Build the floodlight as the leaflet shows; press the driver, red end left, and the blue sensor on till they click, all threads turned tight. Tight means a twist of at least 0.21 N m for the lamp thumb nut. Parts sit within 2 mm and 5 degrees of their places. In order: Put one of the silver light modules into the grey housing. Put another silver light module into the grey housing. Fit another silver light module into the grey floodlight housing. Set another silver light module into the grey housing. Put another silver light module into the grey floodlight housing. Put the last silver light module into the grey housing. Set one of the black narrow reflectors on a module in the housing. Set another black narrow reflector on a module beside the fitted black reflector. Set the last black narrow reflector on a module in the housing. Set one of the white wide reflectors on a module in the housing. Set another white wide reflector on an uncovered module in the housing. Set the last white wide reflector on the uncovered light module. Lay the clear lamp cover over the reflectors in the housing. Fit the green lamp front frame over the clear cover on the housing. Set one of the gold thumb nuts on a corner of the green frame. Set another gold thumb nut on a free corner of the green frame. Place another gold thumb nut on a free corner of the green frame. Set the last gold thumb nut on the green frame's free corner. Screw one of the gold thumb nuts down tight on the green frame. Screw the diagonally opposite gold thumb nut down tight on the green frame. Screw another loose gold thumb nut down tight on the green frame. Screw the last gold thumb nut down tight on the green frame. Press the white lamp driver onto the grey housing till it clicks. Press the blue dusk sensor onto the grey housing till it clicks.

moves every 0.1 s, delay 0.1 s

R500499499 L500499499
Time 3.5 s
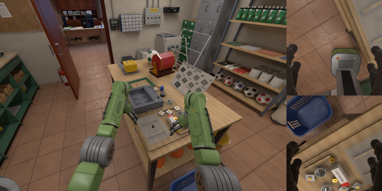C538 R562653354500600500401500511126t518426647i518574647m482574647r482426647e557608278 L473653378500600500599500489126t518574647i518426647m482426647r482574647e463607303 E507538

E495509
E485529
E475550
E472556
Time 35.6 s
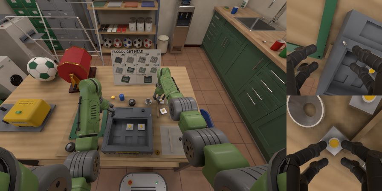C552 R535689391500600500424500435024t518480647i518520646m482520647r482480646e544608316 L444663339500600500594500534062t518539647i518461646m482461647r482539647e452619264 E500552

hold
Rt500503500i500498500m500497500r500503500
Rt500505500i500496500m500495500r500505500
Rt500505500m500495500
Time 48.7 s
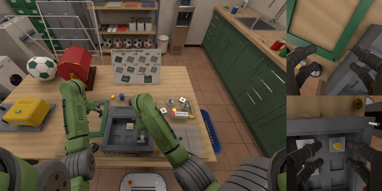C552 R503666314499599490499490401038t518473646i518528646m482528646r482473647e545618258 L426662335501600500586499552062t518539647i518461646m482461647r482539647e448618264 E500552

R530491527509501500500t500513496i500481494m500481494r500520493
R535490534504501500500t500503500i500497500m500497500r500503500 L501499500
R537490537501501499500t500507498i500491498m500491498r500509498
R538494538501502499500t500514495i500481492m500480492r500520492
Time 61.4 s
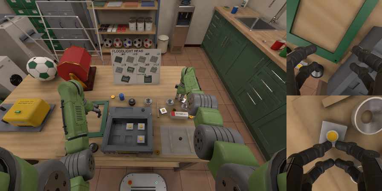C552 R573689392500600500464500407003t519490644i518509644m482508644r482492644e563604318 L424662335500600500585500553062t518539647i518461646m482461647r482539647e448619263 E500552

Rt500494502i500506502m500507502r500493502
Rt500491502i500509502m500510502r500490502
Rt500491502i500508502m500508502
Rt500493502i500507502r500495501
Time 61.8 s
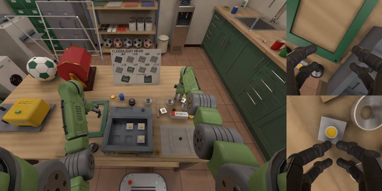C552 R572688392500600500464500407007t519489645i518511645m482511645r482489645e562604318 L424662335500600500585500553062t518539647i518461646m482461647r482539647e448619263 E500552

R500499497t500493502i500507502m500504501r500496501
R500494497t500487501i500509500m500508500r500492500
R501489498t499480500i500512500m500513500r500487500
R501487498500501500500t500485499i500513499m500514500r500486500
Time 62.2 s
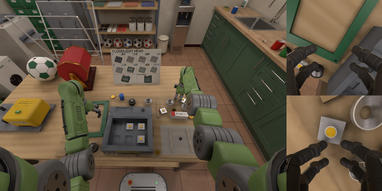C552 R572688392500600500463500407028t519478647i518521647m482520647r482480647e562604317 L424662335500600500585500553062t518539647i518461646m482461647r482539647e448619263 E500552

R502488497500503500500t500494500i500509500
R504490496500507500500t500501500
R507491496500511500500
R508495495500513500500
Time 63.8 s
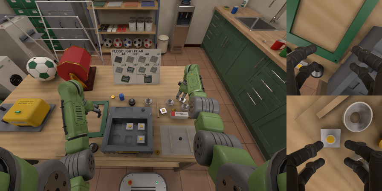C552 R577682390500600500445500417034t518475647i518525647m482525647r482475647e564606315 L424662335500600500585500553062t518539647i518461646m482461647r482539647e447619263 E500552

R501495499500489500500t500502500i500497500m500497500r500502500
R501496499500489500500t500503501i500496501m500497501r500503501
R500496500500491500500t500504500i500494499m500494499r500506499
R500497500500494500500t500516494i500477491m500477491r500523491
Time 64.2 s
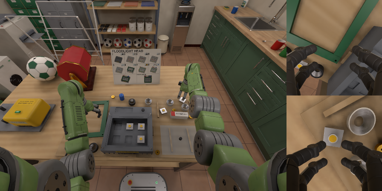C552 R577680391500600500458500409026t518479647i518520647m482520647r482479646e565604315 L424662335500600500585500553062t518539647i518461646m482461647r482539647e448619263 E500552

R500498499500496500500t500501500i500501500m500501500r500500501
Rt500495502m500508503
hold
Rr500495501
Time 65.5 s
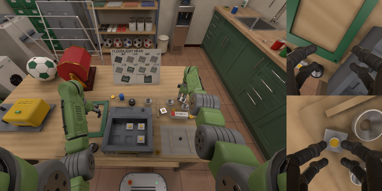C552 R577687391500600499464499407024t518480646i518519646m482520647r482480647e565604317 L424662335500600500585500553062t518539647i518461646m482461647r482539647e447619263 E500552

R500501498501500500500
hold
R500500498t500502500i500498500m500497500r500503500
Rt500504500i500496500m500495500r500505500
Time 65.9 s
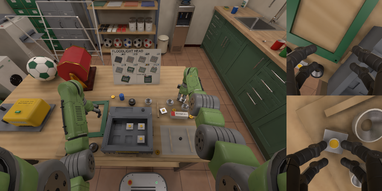C552 R577688391500600500464500407023t518480646i518519646m482520647r482480647e565604318 L424662335500600500585500553062t518539647i518461646m482461647r482539647e448619264 E500552

Rt500504500
Rt500504500i500496500m500496500r500504500
Rt500504498i500493498m500493497r500507497
Rt500504498i500492497m500493497r500507497
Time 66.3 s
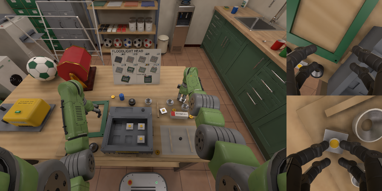C552 R577688391500600500464500407017t518484647i518517646m482514646r482486646e565604317 L424662335500600500585500553062t518539647i518461646m482461647r482539647e448619264 E500552

Rt500506498i500491497m500493497r500507497
Ri500493498m500496499r500504499
hold
hold
Rt500504499i500493498
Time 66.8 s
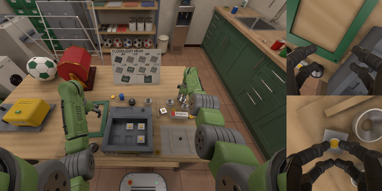C552 R577688391500600500464500407014t518486646i518515646m482507644r482493644e565604317 L424662335500600500585500553062t518539647i518461646m482461647r482539647e448619264 E500552

R497501498
R494501499
R491500500
R489501500
R489501500t500504499m500498500r500502500
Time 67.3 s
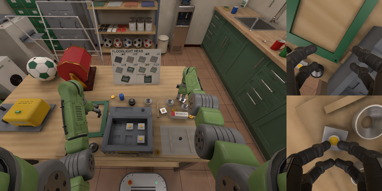C552 R575688392500600500464500407009t518487646i518512645m482507644r482493644e564604318 L424662335500600500585500553062t518539647i518461646m482461647r482539647e447619264 E500552

R492500499i500497500
R495499498t500499500i500500501m500501500r500499500
Rt500494502i500506502m500507502r500494502
Rt500491502i500510502m500510502r500490502
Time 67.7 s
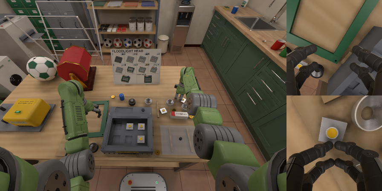C552 R572688392500600500464500407001t518491644i518508644m482507644r482493644e563604318 L424662335500600500585500553062t518539647i518461646m482461647r482539647e448619263 E500552

Rt500492502m500509502r500491502
Rt500493501i500506501
R500499498t500494501i500505501m500504500r500496500
R500494498t500488501i500508500m500508500r500492500
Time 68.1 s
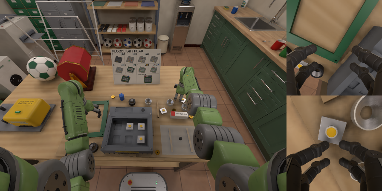C552 R572688392500600500464500407018t518484646i518517646m482517646r482483646e563604318 L424662335500600500585500553062t518539647i518461646m482461647r482539647e448619264 E500552

R501489498t500483500i500512500m500513500r500487500
R501486498500501500500t500487500i500514500m500514500r500486500
R501488497500503500500t500494500m500510500r500490500
R504489497500507500500
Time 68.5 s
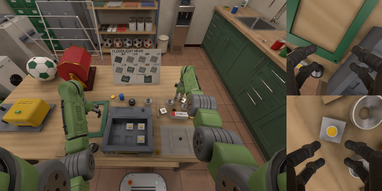C552 R572685392500600500463500407046t518467646i518529646m482529646r482471646e562605317 L424662335500600500585500553062t518539647i518461646m482461647r482539647e447619263 E500552

R507491495500511500500i500502500
R508495495500513500500
R509499495500514500500
R507500496500511500500
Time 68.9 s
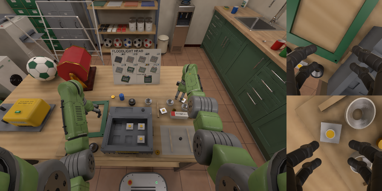C552 R575682391500600500450500413052t518466647i518534646m482533646r482466646e563606315 L424662335500600500585500553062t518539647i518461646m482461647r482539647e448619263 E500552

R504500497500507500500
R502500497500503500500
hold
hold
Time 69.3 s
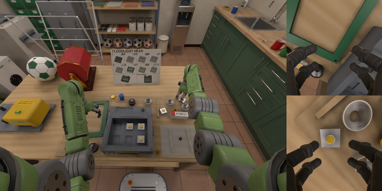C552 R577682390500600500441500419052t518466647i518534646m482534646r482466646e564606315 L424662335500600500585500553062t518539647i518461646m482461647r482539647e447619263 E500552

hold
R499498499500499500500t500503500i500497500m500498500r500503500
R500498499500498500500t500508500i500492500m500492500r500508500
R500497499500495500500t500512500i500488500m500488500r500512500
R500496499500492500500t500508500i500492500m500492500r500508500
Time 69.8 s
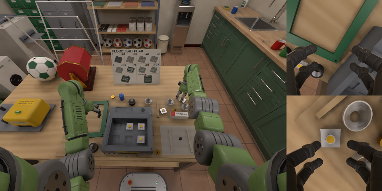C552 R577682390500600500442500418042t518471647i518529646m482529646r482471646e564606315 L424662335500600500585500553062t518539647i518461646m482461647r482539647e448619263 E500552

R500495499500490500500t500508498i500488497m500488497r500512497
R501495499500489500500t500502500i500499500m500499500r500501500
R501496500500489500500t500504499i500496499m500496499r500504499
R501496500500491500500t500512496i500484495m500484495r500516495
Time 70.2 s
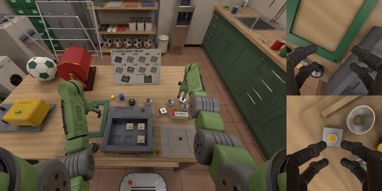C552 R577681391500600500455500411025t518479646i518520645m482520645r482480645e565605315 L424662335500600500585500553062t518539647i518461646m482461647r482539647e448619263 E500552

R500497499500494500500t500501500i500498500m500498500r500502500
R500498499500496500500t500507498i500490497m500490497r500510497
R500499498t500493503i500509504m500509504r500491504
Rt500495502i500508503m500508503r500492503
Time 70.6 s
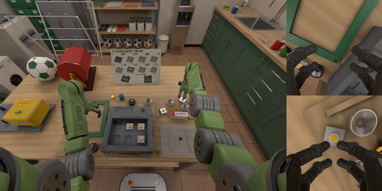C552 R577680391500600500463500407011t518485645i518512644m482512644r482488644e565604316 L424662335500600500585500553062t518539647i518461646m482461647r482539647e447619263 E500552

hold
hold
R500503498m500501500
R500508498
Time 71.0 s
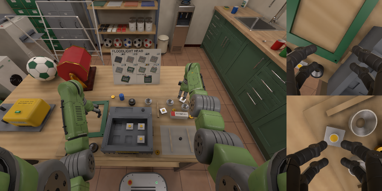C552 R577680391500600500463500407023t518481646i518520647m482520647r482481647e565604316 L424662335500600500585500553062t518539647i518461646m482461647r482539647e447619263 E500552

R500512498
R500515498
R500514499
R500511498501500500500
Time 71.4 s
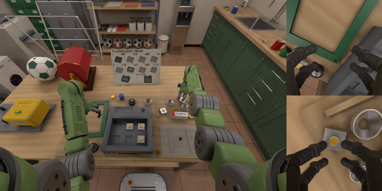C552 R577686391500600499463499407024t518480647i518520647m482520647r482480647e565604317 L424662335500600500585500553062t518539647i518461646m482461647r482539647e448619263 E500552

R499506498
hold
hold
Rt500502500i500498500m500497500r500503500
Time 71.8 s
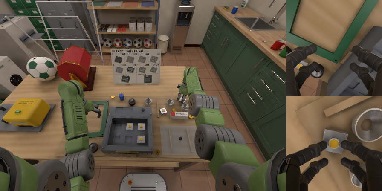C552 R577688391500600500463500407023t518480646i518519646m482520647r482480647e565605317 L424662335500600500585500553062t518539647i518461646m482461647r482539647e448619264 E500552

Rt500505500i500496500m500495500r500505500
Rr500505500
Rt500504500i500496500m500496500r500504500
Rt500505498i500493497m500493497r500508497
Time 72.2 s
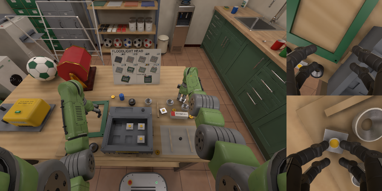C552 R577688391500600500463500407018t518484647i518517646m482516647r482485647e565605317 L424662335500600500585500553062t518539647i518461646m482461647r482539647e448619263 E500552

Rt500505498i500492497m500493497
Rt500506497i500491497m500493497r500507497
Rt500506498i500493498m500496499
hold
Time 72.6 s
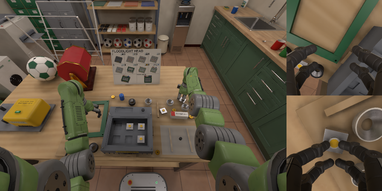C552 R577688391500600500463500407014t518486646i518515645m482509644r482492644e565605317 L424662335500600500585500553062t518539647i518461646m482461647r482539647e448619263 E500552

Rr500501500
hold
R497501497
R494501497
R491501496
R489501495i500495499
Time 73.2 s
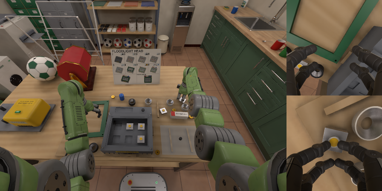C552 R577688391500600500463500407011t518487646i518514645m482507644r482493644e565605317 L424662335500600500585500553062t518539647i518461646m482461647r482539647e448619264 E500552

R489502495i500496499m500498499r500502499
R491501496t500503499i500497499
Rt500499500i500501500m500501500r500499500
Rt500494502i500506502m500507502r500493502
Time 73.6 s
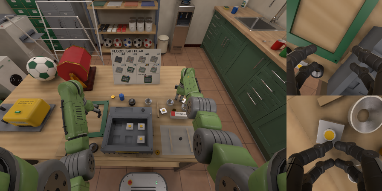C552 R572689390500600500463500407001t518491644i518508644m482507644r482493644e563607315 L424662335500600500585500553062t518539647i518461646m482461647r482539647e448619263 E500552

Rt500491502i500510503m500510503r500490503
R500499498t500492502r500491502
Rt500493501m500505501
R499499498t500493502i500504501m500504501r500496501
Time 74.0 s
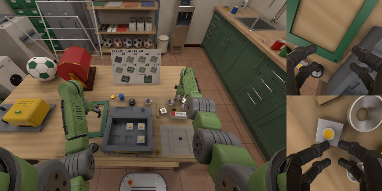C552 R572688390500600500463500407015t518484646i518516646m482515646r482485646e562607315 L424662335500600500585500553062t518539647i518461646m482461647r482539647e448619264 E500552

R500494498t500487501i500509500m500509500r500492500
R500489498t500482501i500513500m500513500r500487500
R501487498500501500500t500486500i500514500m500514500r500486500
R502489497500502500500t500494499
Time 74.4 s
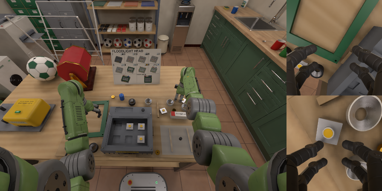C552 R572686390500600500463500407038t518471647i518524646m482524647r482476646e562608314 L424662335500600500585500553062t518539647i518461646m482461647r482539647e448619263 E500552

R504490497500506500500t500500499
R506491496500511500500t500502500
R508494495500514500500
R509498496500514500500
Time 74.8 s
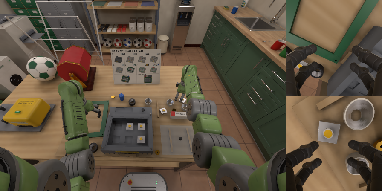C552 R573683390500600500457500410052t518465646i518533647m482533647r482467647e563608313 L424662335500600500585500553062t518539647i518461646m482461647r482539647e448619263 E500552

R507501496499511500500
R504500497500507500500
R502500498
R501500498500501500500
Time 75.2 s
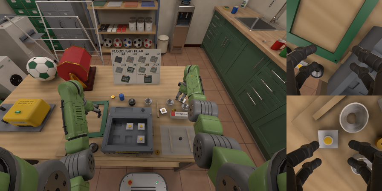C552 R576682389500600500442500419052t518466647i518534647m482533647r482467647e564609313 L424662335500600500585500553062t518539647i518461646m482461647r482539647e447619263 E500552

hold
hold
R499498499500499500500t500506500i500495500m500494500r500506500
R499497499500497500500t500511500i500489500m500489500r500511500
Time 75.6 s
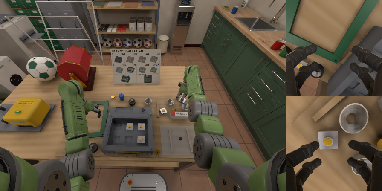C552 R577682388500600500440500420051t518466647i518533647m482533647r482467647e564609313 L424662335500600500585500553062t518539647i518461646m482461647r482539647e448619263 E500552

R500496500500495500500t500512500i500488500m500488500r500512500
R501496501500493500500t500504499i500495499m500494499r500506499
R501495501500490500500t500514495i500481493m500480493r500520493
R500495501500489500500t500502500i500497500m500498500r500502500
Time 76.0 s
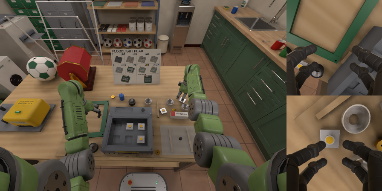C552 R577681389500600500446500416029t518478647i518523646m482522647r482478646e564608313 L424662335500600500585500553062t518539647i518461646m482461647r482539647e448619263 E500552

R500496501500489500500t500507498i500490497m500490497r500510497
R500497501500491500500t500496502i500506503m500507503r500493503
R501497501501494500500
R501498500501496500500t500496502
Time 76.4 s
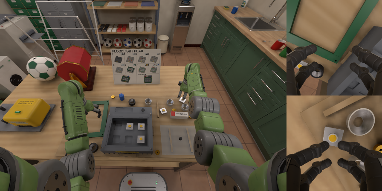C552 R577680390500600500460500408017t518483645i518516645m482516645r482485645e565605315 L424662335500600500585500553062t518539647i518461646m482461647r482539647e448619263 E500552

hold
R500499498500499500500
hold
hold
R499503498
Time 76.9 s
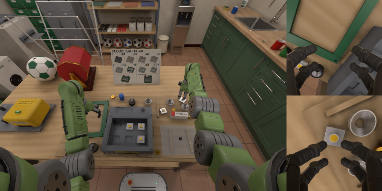C552 R577680391500600500463500407024t518480647i518520646m482520646r482480646e565605315 L424662335500600500585500553062t518539647i518461646m482461647r482539647e447619263 E500552

R499508498
R500513498
R501515499
R500514499500500500500
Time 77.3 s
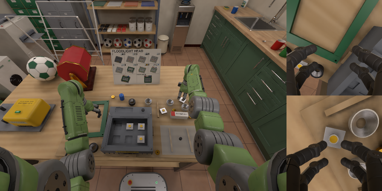C552 R577683391500600500463500407024t518480647i518520646m482520646r482480646e565606315 L424662335500600500585500553062t518539647i518461646m482461647r482539647e448619263 E500552

R500511498
R499506498e500495504
hold
hold
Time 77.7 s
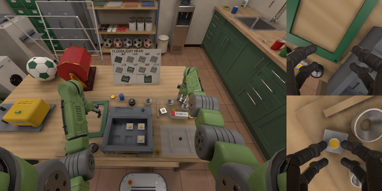C552 R577688391500600500463500407023t518481646i518520646m482520646r482480646e565605317 L424662335500600500585500553062t518539647i518461646m482461647r482539647e447619263 E500552

Rt500502500i500498500m500498500r500502500
Rt500504500i500496500m500495500r500504500
Rt500505500r500504500
Rt500504500i500496500m500495500r500504500
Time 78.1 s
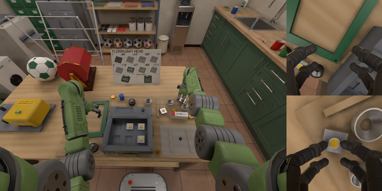C552 R577688391500600500463500407022t518481646i518519646m482519646r482481646e565605317 L424663335500600500585500553062t518539647i518461646m482461647r482539647e448619264 E500552

Rt500504499i500494498m500494498r500506498
Rt500505498i500492497m500493497r500507497
Rt500506497i500491497m500493497r500507497
Rt500506498
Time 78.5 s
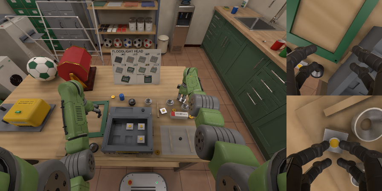C552 R577688391500600500463500407015t518485646i518516646m482511645r482488645e565605317 L424663335500600500585500553062t518539647i518461646m482461647r482539647e448619263 E500552

Rm500498500r500502500
hold
hold
R498501498i500494499
R494501499
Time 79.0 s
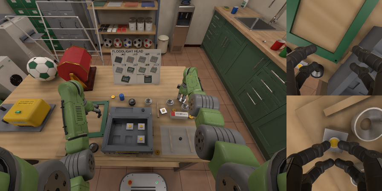C552 R577688391500600500463500407012t518487646i518514645m482507644r482492644e565605317 L424663335500600500585500553062t518539647i518461646m482461647r482539647e448619264 E500552

R491501499
R489502499i500495498
R490501500t500503500i500495499m500498500r500502500
R492500500i500497499
